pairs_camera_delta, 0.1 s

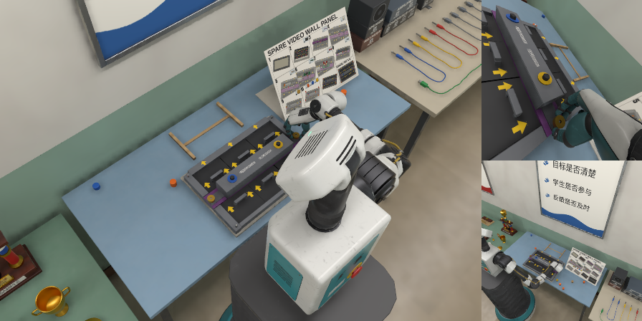R 208 -97 1657, 0 57 82, -96 -23 16, 22, tips 15 27 125, 24 63 126, 6 65 126, -10 40 66, -21 39 60. Base. Camera 1367, -1 -57 -82

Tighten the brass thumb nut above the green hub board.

position x=+0 y=+0 z=+1 rotation rx=+0.0 ry=+8.2 rz=+11.1 grip=-17 thumb thumb_x=+1 thumb_y=+16 thumb_z=-5 index index_x=-2 index_y=-11 index_z=-3 middle middle_x=+0 middle_y=-6 middle_z=-3 ring ring_x=+0 ring_y=+0 ring_z=-2 little little_x=+0 little_y=+0 little_z=-2 | base forward=+0 left=+0 turn_left=+0.0
